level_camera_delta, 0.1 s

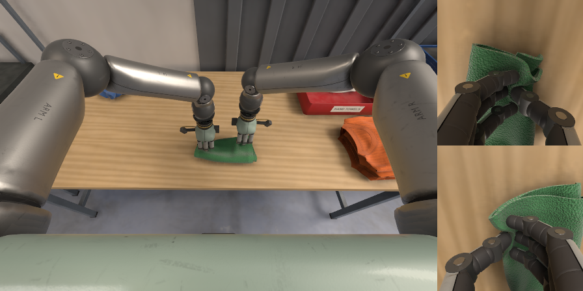R 108 648 448, 0 100 1, -1 1 -100, 2, tips 0 -7 143, 23 5 144, 0 13 147, -23 5 145. L -51 659 420, 0 100 0, 1 0 100, 1, tips 0 10 145, 23 1 144, 0 -9 148, -23 5 144. Base. Head 0 57. Camera 1496, 0 84 54, 100 0 0

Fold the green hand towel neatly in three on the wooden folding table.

R500490500500500500498t500508496i500499500m500491496r500498499 L500491501500500500499t500485493i500502499m500513495r500503499 B500500500
